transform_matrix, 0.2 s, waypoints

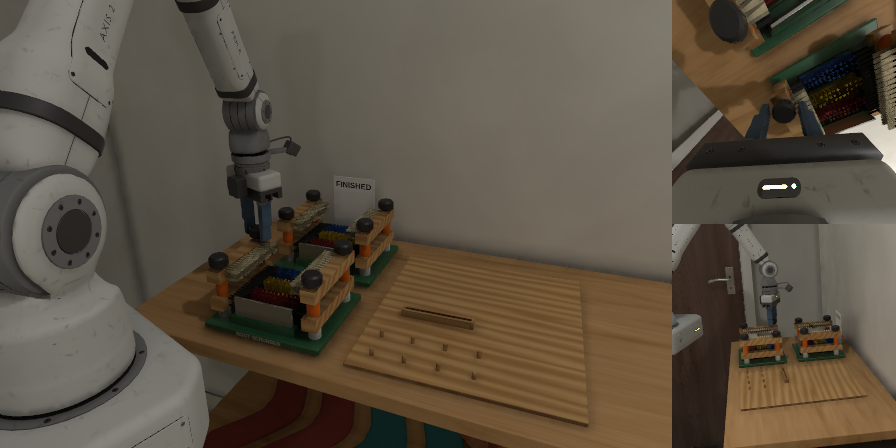R 477 214 129, 0 0 -100, -6 -100 -1, 41. Camera -41 -498 491, 66 65 -38, 69 -72 -2
matrix: 0.998 -0.060 0.002 0.477 -0.060 -0.998 0.005 0.214 0.002 -0.005 -1.000 0.129; gripper: 0.041

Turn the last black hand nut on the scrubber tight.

matrix: 0.913 0.408 0.008 0.476 0.408 -0.913 0.004 0.215 0.009 0.000 -1.000 0.130
